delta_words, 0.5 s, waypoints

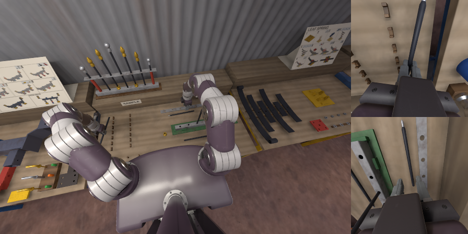R 86 800 537, 0 100 -1, -23 1 97, 35. L -541 841 332, -8 99 7, -99 -8 6, 11. Base. Camera 906, 0 88 48, 100 0 0

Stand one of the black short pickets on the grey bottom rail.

R right 0 tipaway 0 L right 74 up 21 away 15 tipaway 6 cw 37 tipleft 13 close 11 B500500500
